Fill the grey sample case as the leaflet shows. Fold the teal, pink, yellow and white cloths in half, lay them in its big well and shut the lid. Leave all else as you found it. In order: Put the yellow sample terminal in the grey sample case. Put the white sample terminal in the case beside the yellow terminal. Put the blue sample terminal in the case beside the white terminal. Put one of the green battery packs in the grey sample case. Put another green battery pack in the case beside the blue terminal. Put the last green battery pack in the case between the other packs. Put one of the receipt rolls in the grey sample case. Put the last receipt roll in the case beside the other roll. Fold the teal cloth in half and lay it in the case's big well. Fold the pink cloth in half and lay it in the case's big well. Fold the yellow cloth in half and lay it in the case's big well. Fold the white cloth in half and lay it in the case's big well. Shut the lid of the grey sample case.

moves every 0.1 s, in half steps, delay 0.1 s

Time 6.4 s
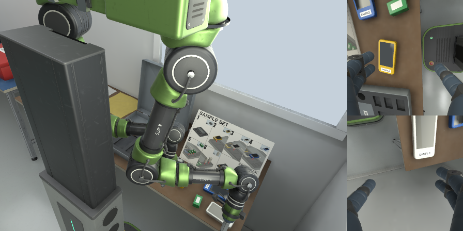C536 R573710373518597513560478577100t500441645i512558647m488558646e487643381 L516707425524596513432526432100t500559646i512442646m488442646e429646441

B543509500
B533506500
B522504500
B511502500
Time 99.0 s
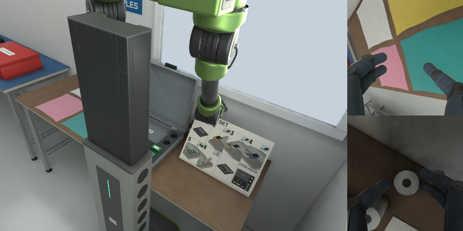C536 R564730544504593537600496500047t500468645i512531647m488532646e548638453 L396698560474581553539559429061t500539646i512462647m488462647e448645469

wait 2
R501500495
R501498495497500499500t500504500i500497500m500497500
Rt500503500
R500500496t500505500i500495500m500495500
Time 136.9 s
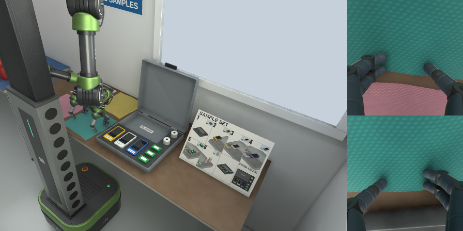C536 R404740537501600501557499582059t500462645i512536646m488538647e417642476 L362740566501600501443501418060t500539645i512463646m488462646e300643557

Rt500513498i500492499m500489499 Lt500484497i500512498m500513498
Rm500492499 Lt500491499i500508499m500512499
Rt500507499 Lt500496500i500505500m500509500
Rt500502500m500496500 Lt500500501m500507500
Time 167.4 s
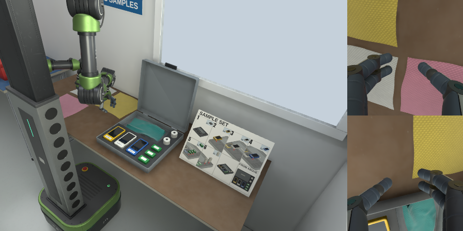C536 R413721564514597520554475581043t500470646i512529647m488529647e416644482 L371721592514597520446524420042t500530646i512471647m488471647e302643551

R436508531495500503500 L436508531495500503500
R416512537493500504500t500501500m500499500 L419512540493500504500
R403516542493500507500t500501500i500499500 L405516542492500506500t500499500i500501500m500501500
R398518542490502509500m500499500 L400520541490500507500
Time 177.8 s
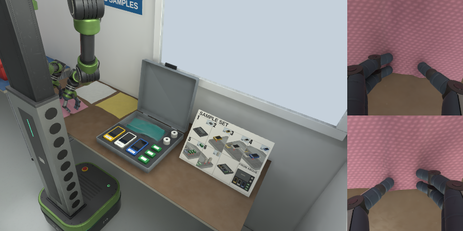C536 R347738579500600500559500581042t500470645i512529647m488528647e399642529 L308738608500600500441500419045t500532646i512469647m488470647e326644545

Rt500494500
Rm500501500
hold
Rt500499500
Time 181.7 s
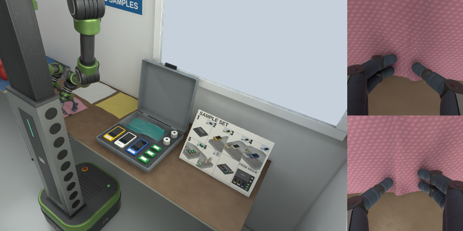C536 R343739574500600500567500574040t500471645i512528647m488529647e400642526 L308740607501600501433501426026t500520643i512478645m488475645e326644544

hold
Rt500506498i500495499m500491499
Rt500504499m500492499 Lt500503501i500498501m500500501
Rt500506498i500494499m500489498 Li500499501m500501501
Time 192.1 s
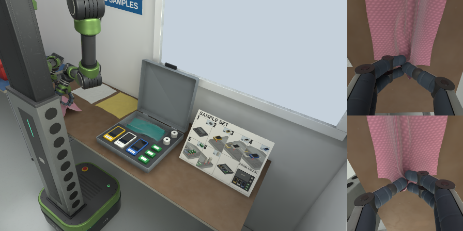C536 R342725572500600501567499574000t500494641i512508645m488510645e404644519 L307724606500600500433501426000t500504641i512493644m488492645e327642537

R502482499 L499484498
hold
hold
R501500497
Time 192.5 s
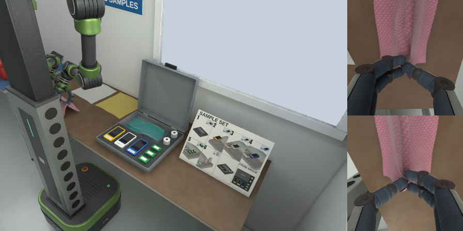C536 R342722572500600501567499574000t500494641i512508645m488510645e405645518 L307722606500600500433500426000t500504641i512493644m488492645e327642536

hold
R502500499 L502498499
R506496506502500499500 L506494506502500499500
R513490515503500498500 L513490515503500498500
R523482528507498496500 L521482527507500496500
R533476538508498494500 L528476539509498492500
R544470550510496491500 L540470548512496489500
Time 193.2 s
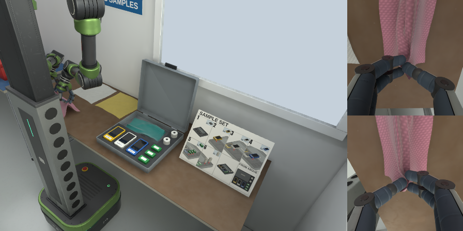C536 R344721575502600502567497574000t500494641i512508645m488510645e405645519 L309720608502600502433502426000t500504641i512493644m488492645e326642537

R552466559514496488500 L547466555514496488500
R560464563514496486500 L554464558515496487500
R566464562516496484500 L560462556517496486500
R570464554516494484500 L563464547516494484500
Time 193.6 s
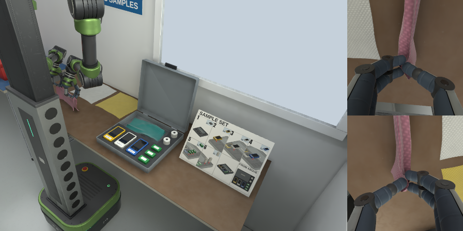C536 R353715585507599510565488575000t500494641i512508645m488510645e405644520 L316715617508599510435512425000t500504641i512493644m488492645e324643540

R572466543519494485500 L566466537516494484500
R581468530519494485500 L572468521517494486500
R590472516517494486500 L582470507517494486500
R598474502515494487500 L588472491517494486500
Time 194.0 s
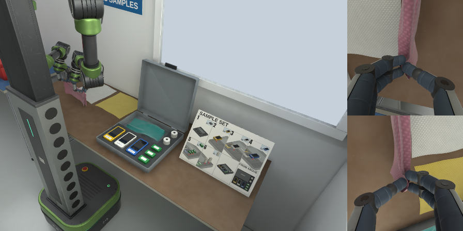C536 R365709594515597520561475576000t500494641i512508645m488510645e408645520 L328709625515597519439524424000t500504641i512493644m488492645e322644542

R599474489515494487500 L590472480515494487500
R595474477514494488500 L588474470514494488500
R591476467514496488500 L587474461514496488500
R590476461512498489500 L585476455512498489500
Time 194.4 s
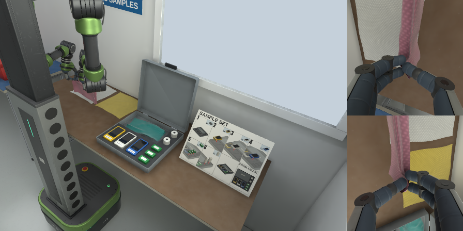C536 R382705594520593529556464575000t500494641i512508645m488510645e413646511 L343705623520594529444535425000t500504641i512493644m488492645e316642538

R589478457510498491500 L586476449510498491500
R590478454509498492500 L588480448509498492500
R593482452509498492500 L591482449509498492500
R593484452507498493500 L591484449507498493500
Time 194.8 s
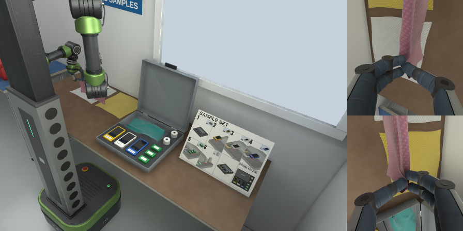C536 R398701587524590536553457573000t500494641i512508645m488510645e418646497 L358701616524590536447543427000t500504641i512493644m488492645e305640538

R593488452507498493500 L591486449506498494500
R592488455506500494500 L589488450506498494500
R592490455507500496500 L590490451506500494500
R592490455507500496500 L592492450504500495500
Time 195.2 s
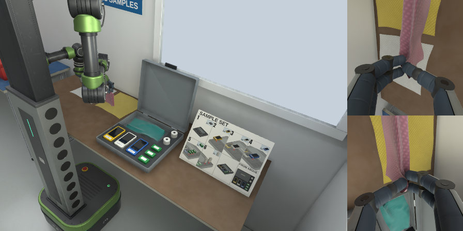C536 R414698579527588540550452572000t500494641i512508645m488510645e418645484 L374698607527588540450548428000t500504641i512493644m488492645e299641546

R594492453506498494500 L592492450504500495500
R594492453 L593492452
R595492455504500495500 L593494452502498496500i500511495
R595494455 L594494453
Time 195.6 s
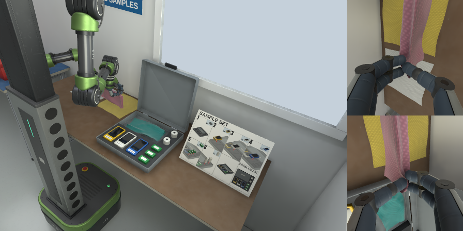C536 R430697572528586543548449571000t500495641i512508645m488510645e412642475 L390696599529586543451552430000t500504641i512493644m488492645e303644557

R596496457 L595496455501500497500
R595498458501500497500 L595498458t500487493
R596498460 L596500460
R597500461 L597500461500500500500
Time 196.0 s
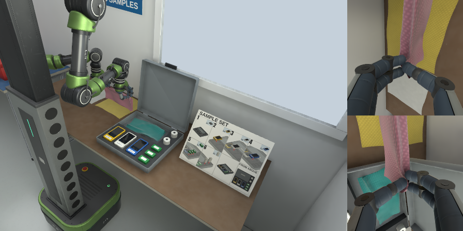C536 R447696564529585544548447570000t500495641i512508645m488510645e402641474 L407696592530585544452553430000t500504641i512493644m488492644e314646563

R598500463 L598500463
R598500463 L598500463
R599498465 L599500465
R598498463 L599500465
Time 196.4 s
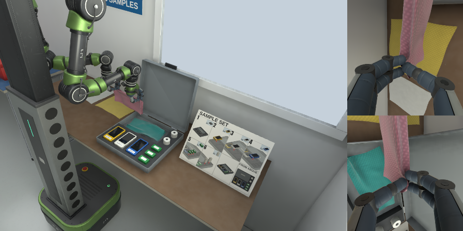C536 R464696558529585545548447570000t500495641i512508645m488510645e396642483 L424696585529585544452553430000t500504641i512493644m488492644e330646566

R599498465 L597498466
R596500464 L596500464
R598500463 L596500464
R598502463 L598502463
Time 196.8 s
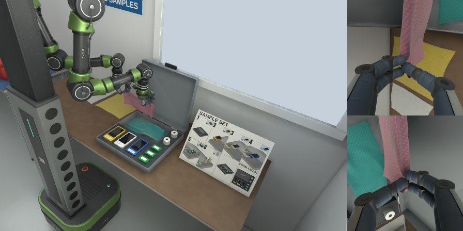C536 R481696552529585545548447570000t500495641i512508645m488510645e400645494 L441696579529585544452553430000t500504641i512493644m488492644e347644565

R594502463 L594504463
R583506466 L584508467
R569508470 L570510472
R552510477 L550512478
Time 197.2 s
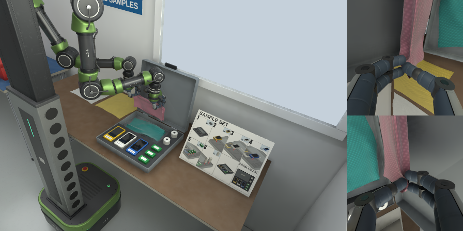C536 R498697546529585545548447570000t500495641i512508645m488510645e410646501 L458697573529585544452553430000t500504641i512493644m488492644e364638564

R535510484 L533512485
R519508489 L518508490
L505504497
hold
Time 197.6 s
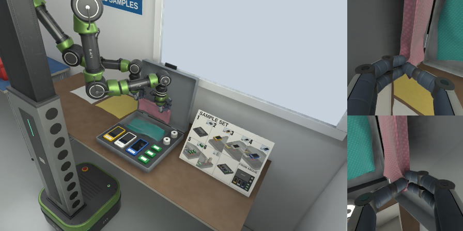C536 R506699542529585544548447570000t500495641i512508645m488510645e416647503 L466699570529585544452553430000t500504641i512493644m488492644e372634562

hold
hold
hold
R496506498498500501500 L494506499498500501500
R493514497495500503500 L492516496495500503500
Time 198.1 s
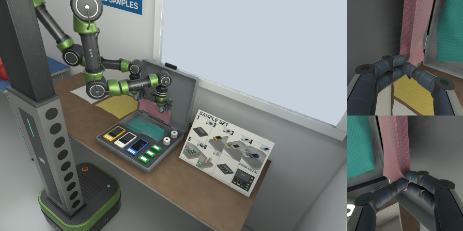C536 R506699542529585544548447570000t500495641i512508645m488510645e416647504 L466699570530585544452553430000t500504641i512493644m488492644e372633562

R491524494492500506500 L490524492492500506500
R489530491490500507500 L491530490490500507500
R489534488488500508500 L489534488488500508500
R489536488487500509500 L489538488487500509500
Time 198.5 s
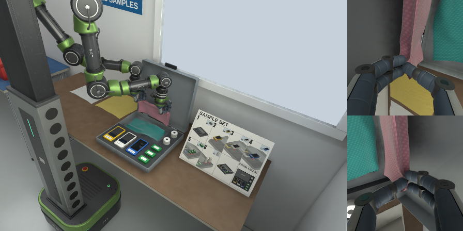C536 R505703541527587541549451572000t500495641i512508645m488510645e417647504 L465703569527587541451549428000t500504641i512493644m488492644e373633563

R489536488487500509500 L489538488487500509500
R489536488487500509500 L489538488486500507500
R487536485488500508500 L486536486487500506500
R484534480490500507500 L483534482490500507500
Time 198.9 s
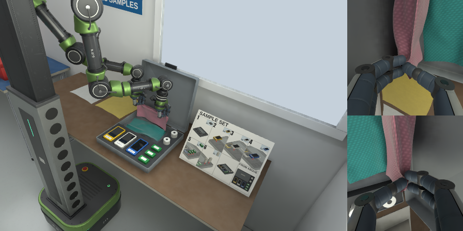C536 R504710539522591534551460576000t500495641i512508645m488510645e419646505 L464710566522591534449541424000t500504641i512493644m488492644e376631563

R480532475491500504500 L479532476492500506500
R478532471491500504500 L478532471492500506500
R477534470492500506500 L474534469490500507500
R478536467490500507500 L476536468490500507500
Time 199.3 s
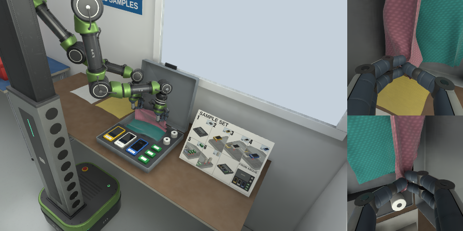C536 R501716535519594529553466578000t500494641i512508645m488510645e419646505 L461716563519594529447534422000t500504641i512493644m488492644e378630563

R478538467490500507500 L476538468490500507500
R478540467490500507500 L476540468489500505500
R475540466490500507500 L476540468489500505500
R475538466490500507500 L473538467490500507500
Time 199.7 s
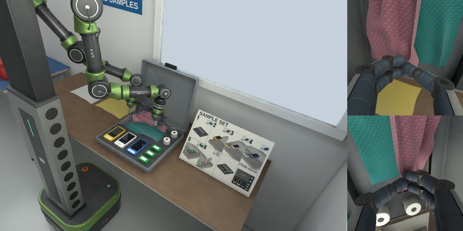C536 R497723530515596523554472580000t500494641i512508645m488510645e418647504 L457723557515596523446527420000t500504641i512493644m488492645e380628562

R476538468491500504500 L473536467492500506500
R477536470492500503500 L474536469
R477532470 L477534470495500503500
R479528473495500503500 L479530473495502503500
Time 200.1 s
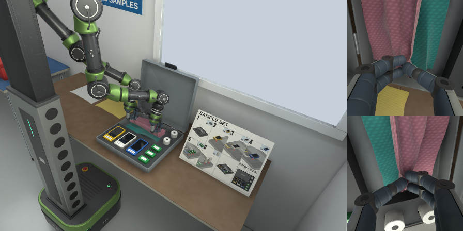C536 R493730524511598518555479581000t500494641i512508645m488510645e417647504 L453730551512598518445522419000t500504641i512493644m488492645e383626561

R482522476495500503500 L483522478495502503500
R485518481495500503500 L483516482495500503500
L488508489
hold
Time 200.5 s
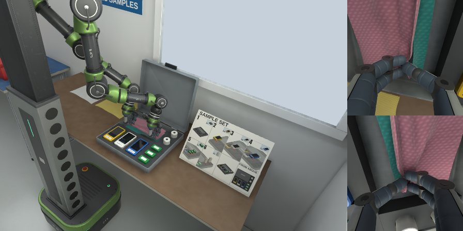C536 R491735520509598516555482581000t500494641i512508645m488510645e417647504 L451735547510598516445518419000t500504641i512493644m488492645e390620559

hold
L494498499
hold
R499498498
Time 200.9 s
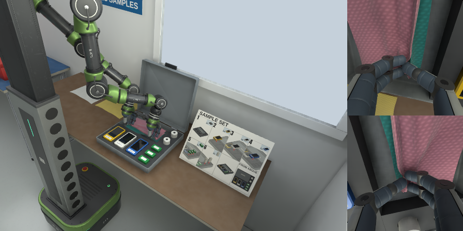C536 R490735519509598515555483582000t500494641i512508645m488510645e416647504 L450735546509598515445518419000t500504641i512493644m488492645e391618559

hold
hold
R497498499
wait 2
R494494494 L495494496e472528502
R492490491 L492490491e449548503
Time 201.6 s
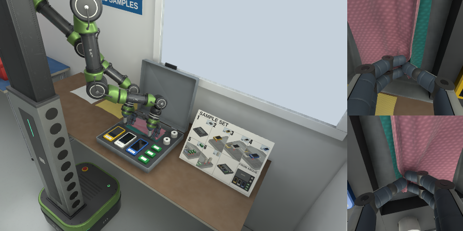C536 R490735519509598515555483581000t500494641i512508645m488510645e416647504 L450735546509598515445518419000t500504641i512493644m488492645e392618558

R491486490 L488488489e442552500
R491486490 L489484491t500488494e455538501
R493488493t500508496i500493496m500491496 L491488494t500494497i500506498m500508497e474520501
Rt500497501i500502500m500500499 Lt500505502i500497501m500498500e488508501
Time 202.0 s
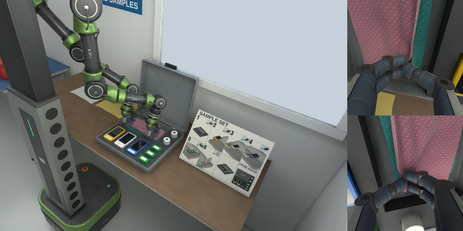C536 R489733518509598515555482581000t500494641i512508645m488510645e414647503 L449734545509598515445517418000t500504641i512493644m488492645e383626559

Rt500489504i500509502m500506502 Lt500513505i500491503m500492502
Rt500487504i500510502m500508502 Lt500515505i500490503m500490502
Ri500508502 Lt500511503i500492502m500492502
Rt500496501i500503501m500503501 Lt500504501i500497501m500496501
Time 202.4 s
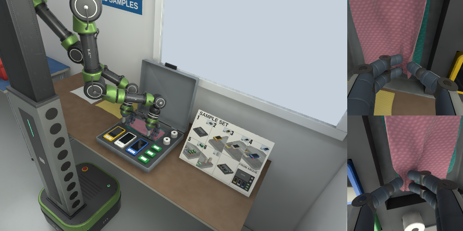C536 R489733517509598515555483581011t500486645i512514646m488514646e414647503 L449733545509598515445517419011t500514645i512486646m488486646e382627559

Rm500501500 Lt500501500i500499500m500499500
Rt500499500
R496492498 L498492497
R494484494t500498500i500502500m500502500 L496484493t500502500i500498500m500498500
